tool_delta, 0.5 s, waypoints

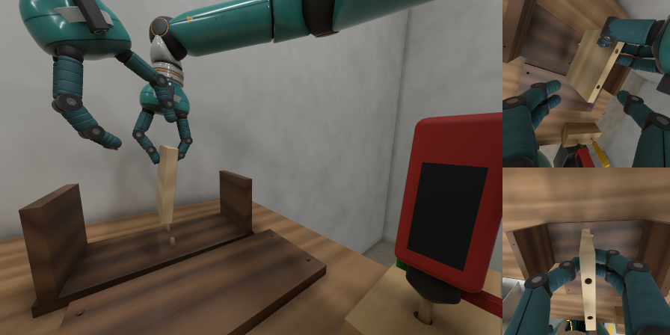R -183 27 347, -9 99 -9, 83 12 54, 9, tips 0 -12 145, 12 15 146, -12 15 146. L -165 -28 253, 24 90 36, 49 -44 75, 79, tips 0 52 146, 12 -43 147, -12 -44 147. Base. Camera 209, 0 14 99, 100 0 0

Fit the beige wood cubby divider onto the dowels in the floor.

R511502534486501501491t500533479i500472486m500472485 L509489533501501498477t500487500i500509500m500510500
